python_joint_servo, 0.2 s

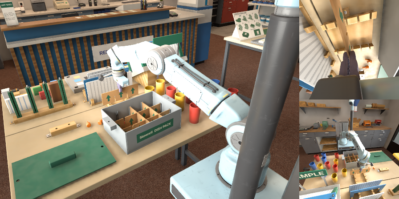R joints -11 64 -4 43 -22 85 74, 758 123 120, 3 -1 -100, -100 -1 -3, 2. Torso joints 512. Base. Camera -241 535 661, 75 -44 -50, -53 -85 -3
arm.servo_j([-0.198, 1.114, -0.062, 0.748, -0.382, 1.480, 1.287])
arm.gripper.move(0.002)
torso.move(0.512)
base.move(0.000, 0.000, 0.000)

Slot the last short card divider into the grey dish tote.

arm.servo_j([-0.205, 1.064, -0.080, 0.693, -0.421, 1.615, 1.222])
arm.gripper.move(0.000)
